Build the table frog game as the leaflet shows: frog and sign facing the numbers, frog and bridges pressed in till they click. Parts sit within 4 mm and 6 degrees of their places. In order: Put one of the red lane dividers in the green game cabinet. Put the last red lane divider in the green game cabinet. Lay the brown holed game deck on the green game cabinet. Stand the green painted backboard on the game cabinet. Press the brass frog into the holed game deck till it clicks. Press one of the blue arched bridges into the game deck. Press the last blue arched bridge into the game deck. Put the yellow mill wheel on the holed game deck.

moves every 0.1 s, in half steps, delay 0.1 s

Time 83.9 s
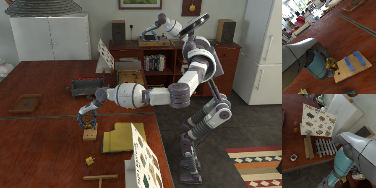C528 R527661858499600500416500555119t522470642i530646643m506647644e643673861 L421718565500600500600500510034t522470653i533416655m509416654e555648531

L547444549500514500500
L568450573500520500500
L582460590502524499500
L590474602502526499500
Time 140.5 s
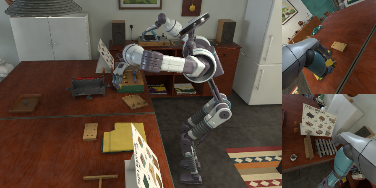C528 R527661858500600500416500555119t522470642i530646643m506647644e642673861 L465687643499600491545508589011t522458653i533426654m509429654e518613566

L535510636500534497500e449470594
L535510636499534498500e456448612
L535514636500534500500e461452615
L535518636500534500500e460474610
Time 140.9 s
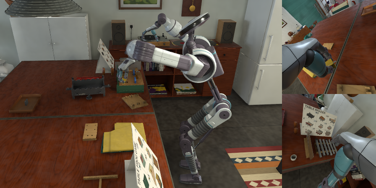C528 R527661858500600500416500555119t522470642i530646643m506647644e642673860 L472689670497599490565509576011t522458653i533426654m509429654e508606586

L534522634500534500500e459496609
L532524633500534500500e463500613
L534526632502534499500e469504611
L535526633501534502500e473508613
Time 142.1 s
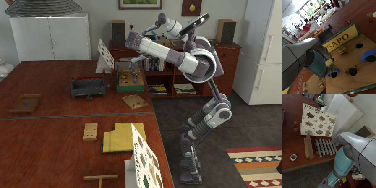C528 R527661858500600500416500555119t522470642i530646643m506647644e642673861 L491706750489599491598512517011t522458653i533426654m509429654e493610656

L515530564504516502500
L510526539503510503500
L504516517
L501506507502502499500
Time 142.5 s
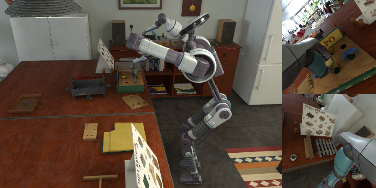C528 R527661858499600500416500555119t522470642i530646643m506647644e642673861 L494711762488599493599513506011t522458653i533426654m509429654e494615668

hold
L499500498
hold
hold
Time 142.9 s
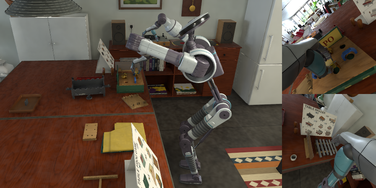C528 R527661858499600500416500555119t522470642i530646643m506647644e642673860 L494712762488599493599512506011t522458653i533426654m509429654e494616668

L500502500
L500508500501500502500
L500510500500500503500
L500512500
L500510500
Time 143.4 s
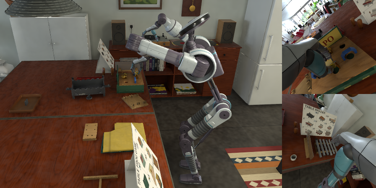C528 R527661858499600500416500555119t522470642i530646643m506647644e642673860 L494713762488599494599513506011t522458653i533426654m509429654e494617668

L500510500
L500510500t501491498i499506498
L500510500
L500510500
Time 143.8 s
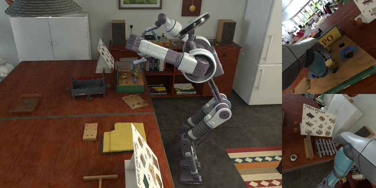C528 R527661858499600500416500555119t522470642i530646643m506647644e642673861 L494715762487599493599513506011t522458653i533426654m509429654e493618669

L500510500
L500512500
L500512500e502502509
L500508500
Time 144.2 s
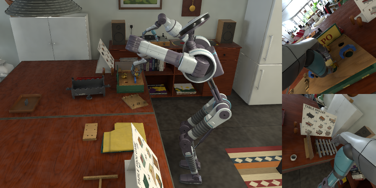C528 R527661858499600500416500555119t522470642i530646643m506647644e642673860 L494717762487599493599513506011t522459653i533427654m509429654e493620669

hold
hold
L500500500
hold
hold
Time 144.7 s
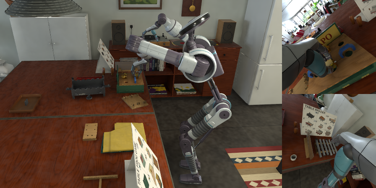C528 R527661858499600500416500555119t522470642i530646643m506647644e643673860 L494718762487599493599513506011t522459653i533427654m509429654e493619670

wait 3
Lt501493499i500503499m500504499
Lt500498500i500501500m500501500
Lt500501500i500499500m500499500
hold
Lt500501500i500499500m500499500
Lm500499500
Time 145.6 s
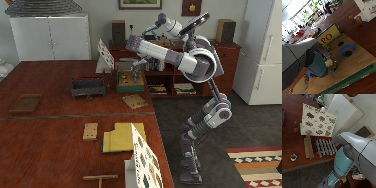C528 R527661858499600500416500555119t522470642i530646643m506647644e643673860 L494718762487599493599513506013t521460653i534426654m509428655e493619670

Lt500503500i500496500m500496500
Lt500508500i500493500m500490500
Lt500511500i500490500m500488500
Lt500507500
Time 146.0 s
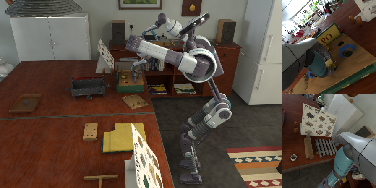C528 R527661858499600500416500555119t522470642i530646643m506647644e643673860 L494718762487599493599513506021t521464653i534422654m509423655e493619670

Lm500495500
hold
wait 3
L500498500
L500496500
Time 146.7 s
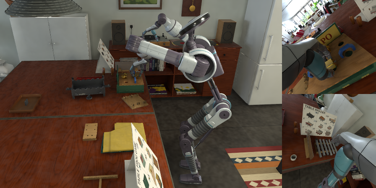C528 R527661858499600500416500555119t522470642i530646643m506647644e643673860 L494718762487599493599513506037t521471653i534414654m509414655e493619670

L500494500
L500492500
L500482500
L499468498
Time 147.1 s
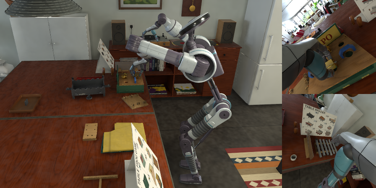C528 R527661858499600500416500555119t522470642i530646643m506647644e643673860 L494717762487599493599513506037t521471653i534414654m509414655e493619670

L498444491
L496424477e505454459
L490422440500504497500e501442415
L485430405502506496500e498448378
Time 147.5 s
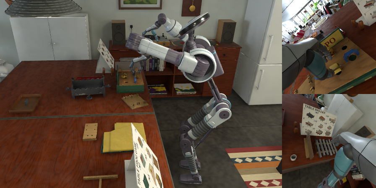C528 R527661858499600500416500555119t522470642i530646643m506647644e643673860 L494707760487599494599514506037t521471653i534414654m509414655e494613665

L479438381503508495500e500458350
L477442375503508495500e508466340
L477444375500508494500e518470337
L480446378500508494500e528478336
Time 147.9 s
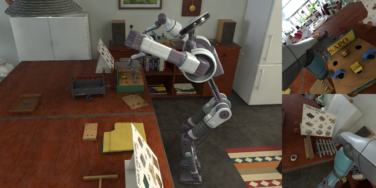C528 R527661858499600500416499555119t522470642i530646643m506647644e643673860 L490693739489599496599511501037t521471653i534414654m509414655e495604637

L480448378500508494500e537490334
L478448376500508494500e548496332
L479448374500508494500e559504336
L479448374500508494500e570510339
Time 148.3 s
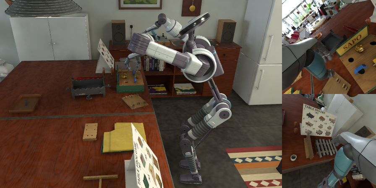C528 R527661858499600500416499555119t522470642i530646643m506647644e643673860 L487683714492600498600507495037t521471653i534414654m509414655e502601603

L478450376500508494500e579518346
L478450376500508494500e582536353
L480450378500506494500e579562361
L478450382500506494500
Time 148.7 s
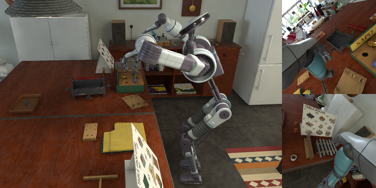C528 R527661858499600500416499555119t522470642i530646643m506647644e643673860 L483672688496600499599504489037t521471653i534414654m509414655e518605571

L481458395500506494500
L484464414500506497500
L489474438500504497500e545534451
L492484460e522532473
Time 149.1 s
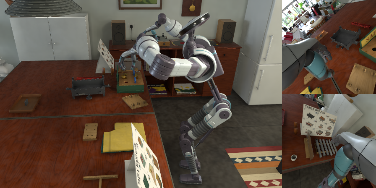C528 R527661858499600500416499555119t522470642i530646643m506647644e643673860 L480663666499600500599501485037t521471653i534414654m509414655e534617550

L496492483e505520490
hold
hold
L500500500
